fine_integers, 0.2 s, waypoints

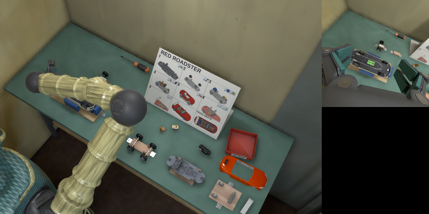R 595 108 1006, 67 5 -74, 6 -100 -1, 112. Camera -39 -687 2355, 45 22 -87, 47 -88 1
59483,10825,100640,-29056,-816,-11106,11195

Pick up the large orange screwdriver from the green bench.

59467,10853,100667,-29054,-822,-11115,11200
